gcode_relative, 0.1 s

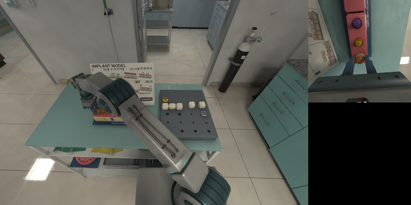R 511 505 100, -1 1 -100, -100 4 1, 30. Base. Camera 2 149 735, 66 -1 -75, -2 -100 0

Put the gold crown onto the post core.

G91 G1 X1.0 Y-2.8 Z11.6 A0.0 B0.0 C-1.5 S29.6
